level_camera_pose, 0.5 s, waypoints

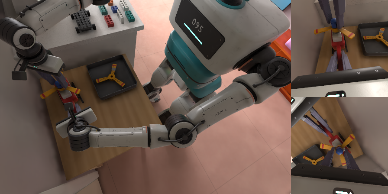R -287 573 291, 0 100 0, -98 0 22, 43. L -235 653 211, -39 71 59, 83 0 55, 18. Base. Camera 721, 12 91 40, 99 -13 0
R428643323500600500402500522043 L441663303461571559583500555018 B500500500

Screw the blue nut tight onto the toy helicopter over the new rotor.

R428643323500600500403500475043 L441663303460571558583500556000
